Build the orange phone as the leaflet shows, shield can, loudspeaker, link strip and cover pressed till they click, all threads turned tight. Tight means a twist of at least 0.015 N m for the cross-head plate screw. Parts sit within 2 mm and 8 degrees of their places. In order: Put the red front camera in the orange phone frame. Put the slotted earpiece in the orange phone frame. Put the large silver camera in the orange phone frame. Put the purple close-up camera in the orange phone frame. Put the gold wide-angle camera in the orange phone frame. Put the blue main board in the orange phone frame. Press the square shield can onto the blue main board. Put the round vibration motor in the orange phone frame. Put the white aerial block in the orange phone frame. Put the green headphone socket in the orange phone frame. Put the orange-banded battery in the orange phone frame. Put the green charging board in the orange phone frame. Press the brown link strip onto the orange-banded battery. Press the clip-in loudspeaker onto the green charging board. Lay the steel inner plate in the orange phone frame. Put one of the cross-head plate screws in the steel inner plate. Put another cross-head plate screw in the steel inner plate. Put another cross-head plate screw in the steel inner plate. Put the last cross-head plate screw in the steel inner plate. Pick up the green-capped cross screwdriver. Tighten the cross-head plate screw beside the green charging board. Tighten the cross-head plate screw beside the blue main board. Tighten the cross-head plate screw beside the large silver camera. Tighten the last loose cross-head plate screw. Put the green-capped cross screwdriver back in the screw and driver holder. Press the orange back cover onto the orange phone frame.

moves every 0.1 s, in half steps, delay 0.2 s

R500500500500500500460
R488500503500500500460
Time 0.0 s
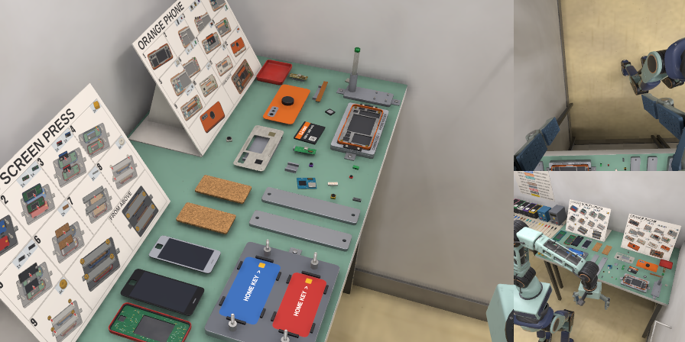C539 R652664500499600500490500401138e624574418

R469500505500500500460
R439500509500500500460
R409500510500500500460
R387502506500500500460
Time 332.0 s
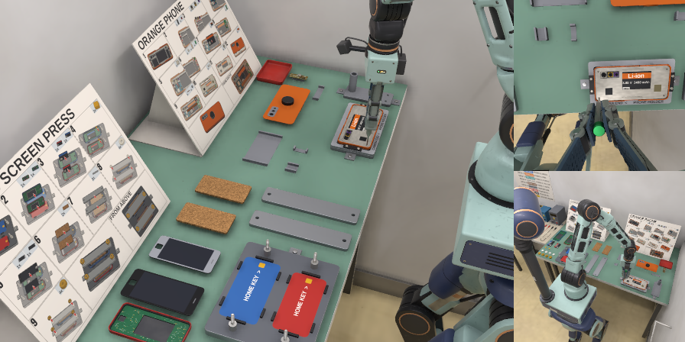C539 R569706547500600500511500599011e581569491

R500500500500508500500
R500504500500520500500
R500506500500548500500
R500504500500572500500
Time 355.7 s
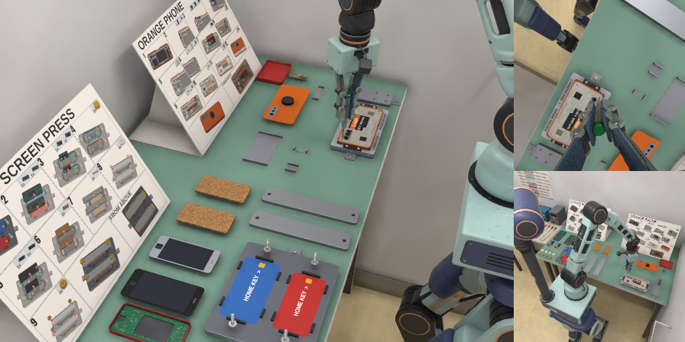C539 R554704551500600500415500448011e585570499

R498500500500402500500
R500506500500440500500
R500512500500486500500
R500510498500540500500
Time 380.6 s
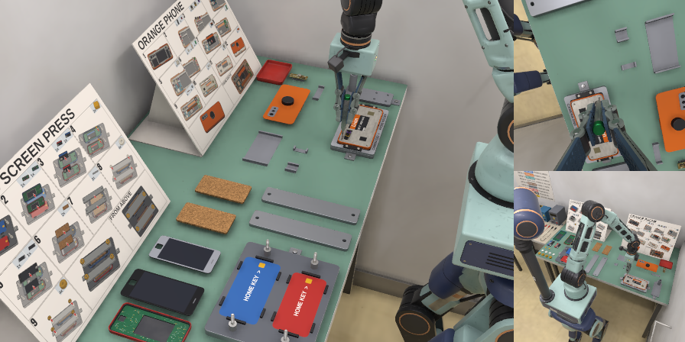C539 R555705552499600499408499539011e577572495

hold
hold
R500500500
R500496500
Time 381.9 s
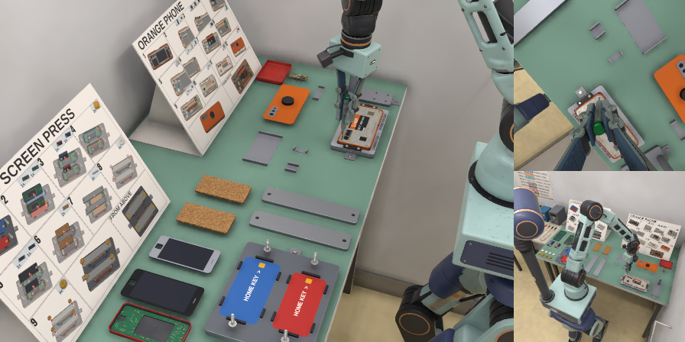C539 R555705552499600499430500571011e574573492

hold
R500502500500484500500
R500500500500472500500
R500498500500480500500
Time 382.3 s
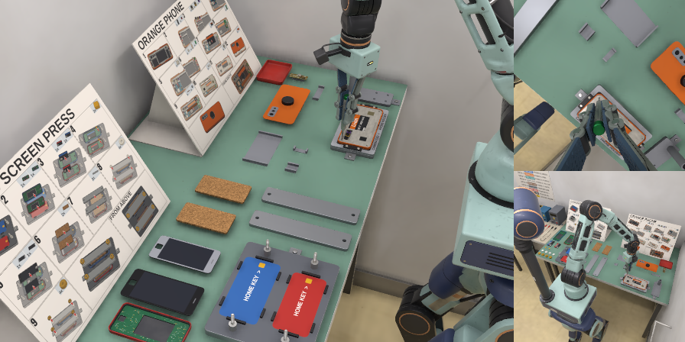C539 R555705552499600499436500577011e573574492

R500496500
R500492500500498500500
R500488500500496500500
R503484506500476500500
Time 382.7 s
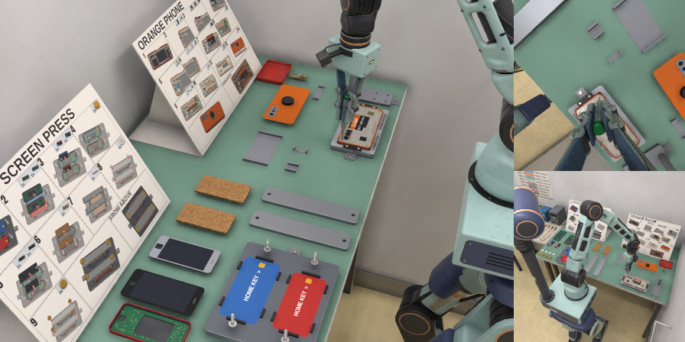C539 R554705552499600499426500567011e574573492

R509482517500454500500
R515484533500434500500
R520490546500422500500
R525494554500414500500
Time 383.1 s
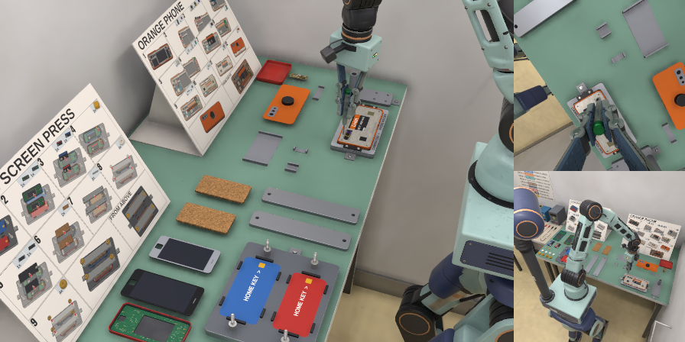C539 R555702553500600499415500553011e577572493

R529496561500410500500
R531496563502408500500
R529500563502408500500
R529502563502408500500
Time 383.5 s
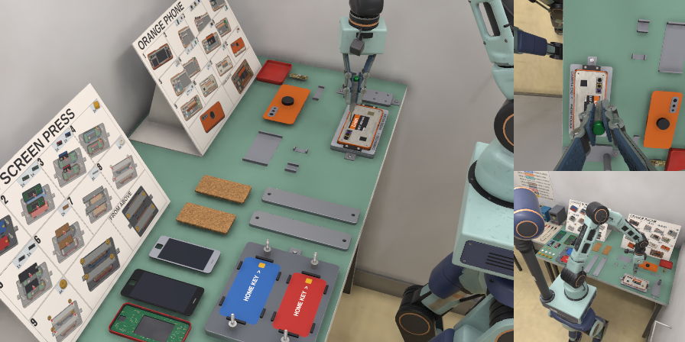C539 R561700565500600499400500492011e582572502

R527504559500410500500
R524506550500416500500
R520508542502424500500
R514512527502442500500e508512523
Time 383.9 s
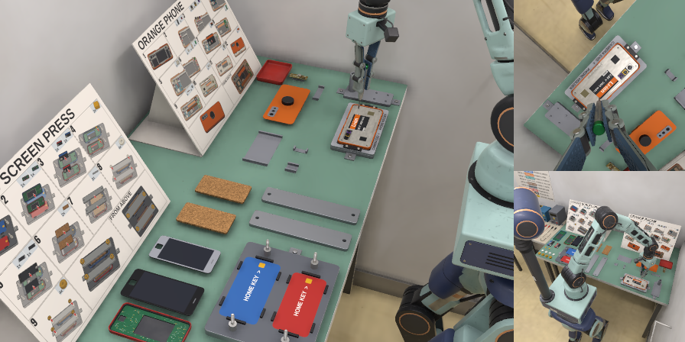C539 R567700578499600500428499430011e588575513

R507514515502458500500
R501514506500478500500
R500512500
R500510500
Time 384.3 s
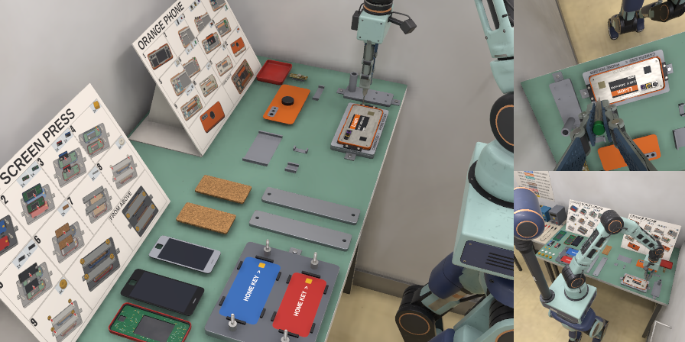C539 R570703585499600500467500406011e591578519

R500508500
hold
hold
hold
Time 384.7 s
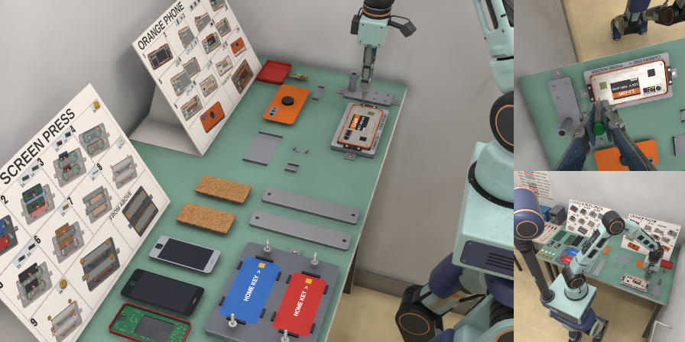C539 R570705585499600500470500405011e590579520

R500502500
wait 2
R500494500
R500488500
R500490500
hold
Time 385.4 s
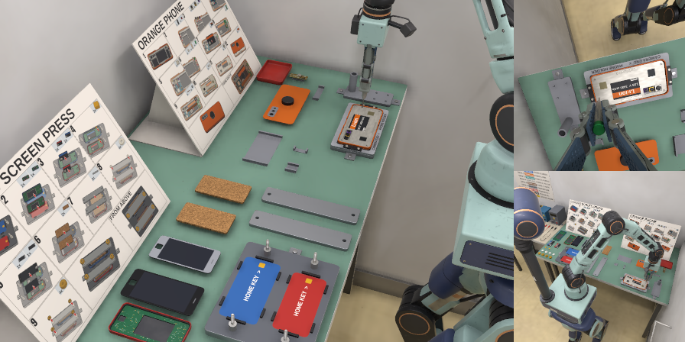C539 R570705585499600500470500405011e590579520

hold
R485500507
R473500512
R479500508
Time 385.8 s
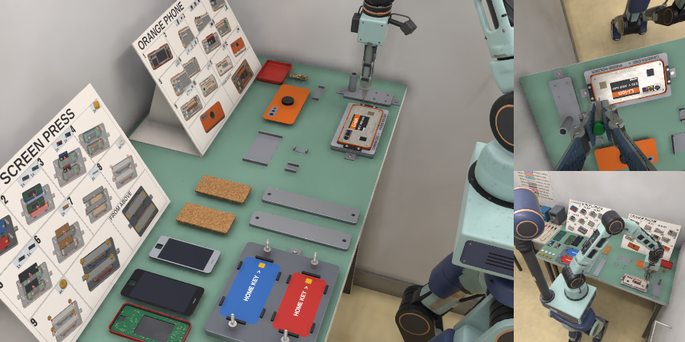C539 R570704585499600500470500405011e590578519

hold
hold
hold
hold
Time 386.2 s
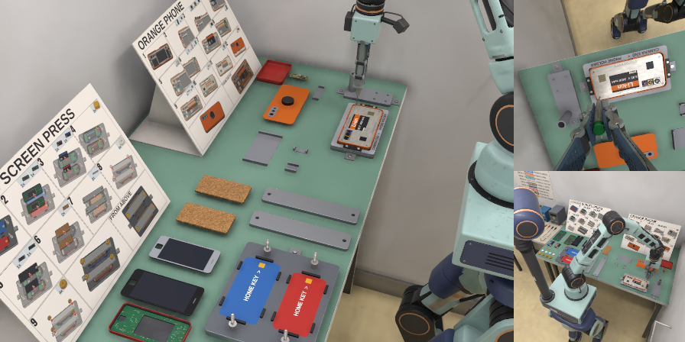C539 R567704587499600500470500405011e589580520

hold
hold
hold
R500500498
R500500498500500502500
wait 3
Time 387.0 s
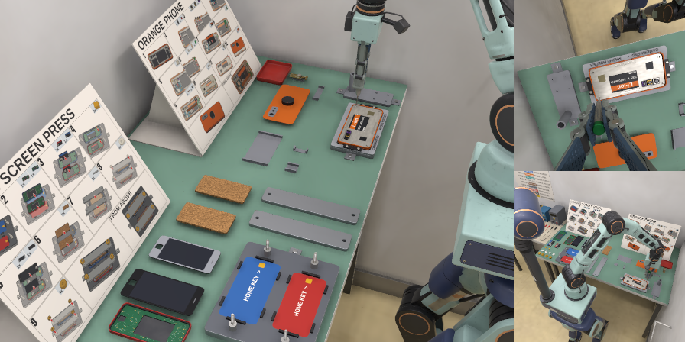C539 R566704586498600500470499405011e589579520

R500502500
R500506500
R500508500
R500508500500508500500
R500506500500544500500
